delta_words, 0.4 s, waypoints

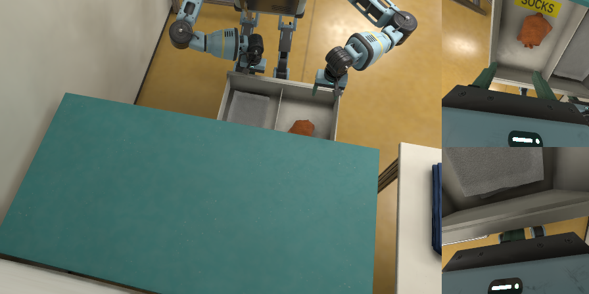R 84 1368 984, -4 99 -10, -98 -2 22, 0. L 363 1206 784, -1 100 -2, -98 -1 22, 75. Base. Camera 2106, -4 91 42, 100 4 0

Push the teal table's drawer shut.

R left 38 down 2 near 165 tipnear 19 cw 1 tipleft 4 L down 1 near 1 tipaway 0 B500500500
